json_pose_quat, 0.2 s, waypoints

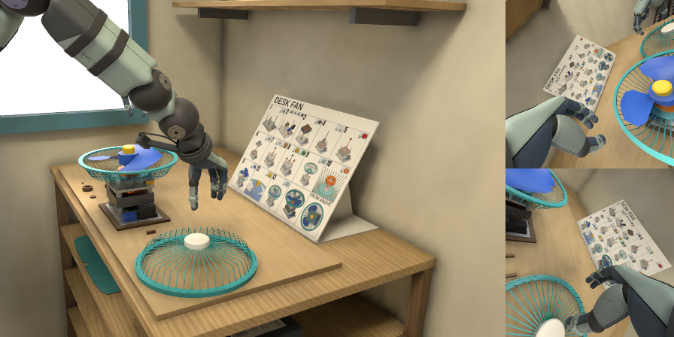R 504 -361 130, 0 0 -100, 89 46 -1, 60, tips 12 3 104, 20 76 105, 5 76 105, -8 34 55. L 499 35 233, 0 0 -100, -89 45 0, 20, tips 12 -23 104, 20 -55 105, 5 -56 105, -8 -34 56. Base. Camera 118 -1154 469, 50 81 -30, 86 -52 4
{"right": {"position": [0.504, -0.361, 0.130], "rotation": [0.000, -0.519, -0.855, 0.003], "gripper": 0.060, "thumb": [0.012, 0.003, 0.104], "index": [0.020, 0.076, 0.105], "middle": [0.005, 0.076, 0.105], "ring": [-0.008, 0.034, 0.055]}, "left": {"position": [0.499, 0.035, 0.233], "rotation": [0.002, 0.524, -0.852, 0.000], "gripper": 0.020, "thumb": [0.012, -0.023, 0.104], "index": [0.020, -0.055, 0.105], "middle": [0.005, -0.056, 0.105], "ring": [-0.008, -0.034, 0.056]}, "base": [0.000, 0.000, 0.000]}

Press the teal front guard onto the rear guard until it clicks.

{"right": {"position": [0.475, -0.389, 0.115], "rotation": [0.001, -0.509, -0.861, 0.002], "thumb": [0.012, 0.004, 0.104], "middle": [0.005, 0.075, 0.105]}, "left": {"position": [0.521, 0.073, 0.237], "rotation": [0.002, 0.531, -0.847, 0.000]}}
